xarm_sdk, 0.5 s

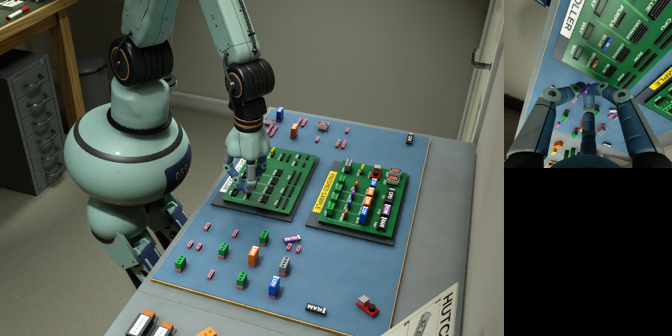R 315 -181 947, -2 0 -100, 100 1 -2, 4, tips 0 -12 147, 7 6 146, -7 6 146. Base. Camera 677 -1129 1684, -29 78 -56, 94 35 1
arm.set_servo_cartesian([315.2, -180.7, 946.5, -178.6, 0.1, 90.7])
arm.set_gripper_position(21)
arm.move_thumb(0.0, -11.5, 147.2)
arm.move_index(7.0, 5.6, 145.9)
arm.move_middle(-6.7, 5.6, 145.7)
base.move(0.0, 0.0, 0.0)

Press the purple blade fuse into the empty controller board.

arm.set_servo_cartesian([311.1, -80.0, 935.2, -177.9, -0.3, 91.2])
arm.set_gripper_position(0)
arm.move_thumb(0.0, -5.7, 143.9)
arm.move_index(3.9, 1.6, 143.8)
arm.move_middle(-3.7, 1.7, 143.7)
base.move(0.0, 0.1, 0.0)
